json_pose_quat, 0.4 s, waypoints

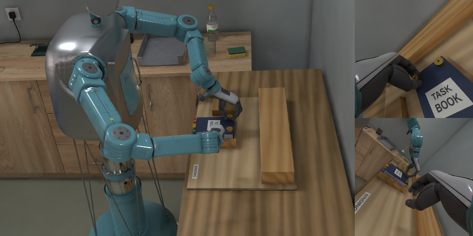R 474 -234 1001, 7 34 -94, 19 92 35, 21, tips 15 29 125, 24 64 126, 6 65 125. L 507 38 932, 0 0 -100, -100 -5 0, 14, tips 16 -32 124, 24 -59 125, 6 -63 125. Base. Camera 599 -1634 2138, -15 80 -58, 99 11 -10
{"right": {"position": [0.474, -0.234, 1.001], "rotation": [0.017, 0.101, 0.979, 0.175], "gripper": 0.021, "thumb": [0.015, 0.029, 0.125], "index": [0.024, 0.064, 0.126], "middle": [0.006, 0.065, 0.125]}, "left": {"position": [0.507, 0.038, 0.932], "rotation": [0.001, -0.724, 0.690, 0.000], "gripper": 0.014, "thumb": [0.016, -0.032, 0.124], "index": [0.024, -0.059, 0.125], "middle": [0.006, -0.063, 0.125]}, "base": [0.000, 0.000, 0.000]}

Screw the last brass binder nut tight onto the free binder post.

{"right": {"position": [0.475, -0.233, 1.001], "thumb": [0.014, 0.029, 0.125]}, "left": {"position": [0.509, 0.040, 0.933], "rotation": [-0.001, -0.429, 0.903, -0.001], "gripper": 0.000, "thumb": [0.017, -0.049, 0.119], "index": [0.023, -0.053, 0.123], "middle": [0.006, -0.057, 0.123]}}
